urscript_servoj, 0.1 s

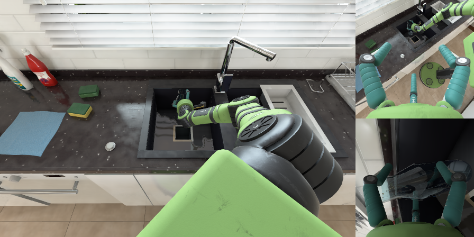R joints 29 50 -69 65 -24 -54 -8, 536 -539 880, 66 -64 -39, -68 -28 -68, 96. L joints 68 46 -24 117 -66 85 17, 400 83 1383, 10 -84 -54, -85 -35 40, 102. Torso joints 886. Camera 103 -53 1547, 43 -43 -79, -71 -71 0
servoj([0.5064, 0.8708, -1.2107, 1.1309, -0.4195, -0.9345, -0.1389]) # right
rq_move(14) # right
servoj([1.1946, 0.7973, -0.4234, 2.0339, -1.1562, 1.4842, 0.3021]) # left
rq_move(0) # left
set_torso([0.886])

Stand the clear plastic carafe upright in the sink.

servoj([0.4935, 0.8161, -1.2008, 1.0203, -0.4573, -0.8866, -0.0579]) # right
rq_move(90) # right
servoj([1.1939, 0.7983, -0.4224, 2.0344, -1.1552, 1.4842, 0.3015]) # left
